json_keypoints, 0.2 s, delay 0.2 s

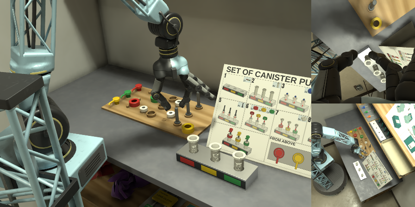R 431 -253 1030, 1 -3 -100, 54 -84 3, 28, tips 0 -27 175, 30 125 157, 0 24 178, -30 123 158. Camera -602 -660 1637, 80 37 -48, 37 -92 -10
{"arm": {"points": [430.1, -249.2, 1150.2, 418.4, -232.6, 1029.6, 444.1, -272.8, 1031.0], "thumb": [0.0, -26.6, 175.4], "index": [30.3, 124.8, 156.7], "middle": [0.0, 24.4, 178.3], "ring": [-30.3, 123.3, 158.3]}}

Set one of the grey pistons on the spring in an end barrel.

{"arm": {"points": [514.9, -207.9, 1116.9, 501.3, -190.2, 996.7, 528.9, -228.5, 997.2], "thumb": [0.0, -26.5, 175.5], "index": [30.3, 124.9, 156.6], "middle": [0.0, 24.3, 178.4], "ring": [-30.3, 124.6, 157.0]}}
